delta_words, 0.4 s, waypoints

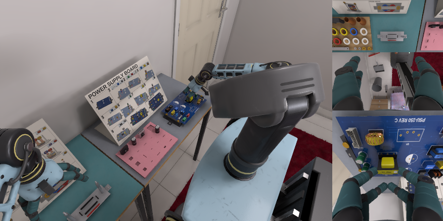R 143 736 823, -34 91 25, -61 -1 -80, 36, tips 18 -26 131, 19 27 131, -19 7 126, -19 -7 126. L -268 495 165, 0 100 0, 61 0 79, 112, tips 19 66 131, 19 -66 131, -19 -66 131, -19 66 131. Base. Camera 814, 1 73 68, 100 -2 0

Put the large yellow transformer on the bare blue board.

R down 4 tipaway 0 close 15t500512497i500481495m500499499r500500500 L tipaway 0 B500500500
